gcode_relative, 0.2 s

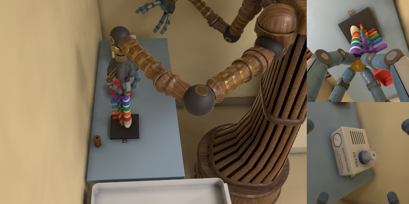R 646 -328 199, 63 59 -50, 73 -66 15, 195, tips 0 -110 179, 109 0 179, 0 109 179, -109 0 179. L 677 326 256, 0 -1 -100, 90 45 -1, 22, tips 0 21 178, 21 0 178, 0 -21 179, -21 0 178. Base. Camera 413 1451 1328, 9 -70 -71, -99 -12 0

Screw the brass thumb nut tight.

T2 G91 G1 X0.2 Y-0.9 Z0.1 A0.0 B-0.3 C-20.5 S7.9
T2 M100 (thumb) 0.0 5.4 2.7
T2 M100 (index) 5.4 -1.5 3.2
T2 M100 (middle) -2.0 -8.8 4.8
T2 M100 (ring) -7.3 1.1 4.2
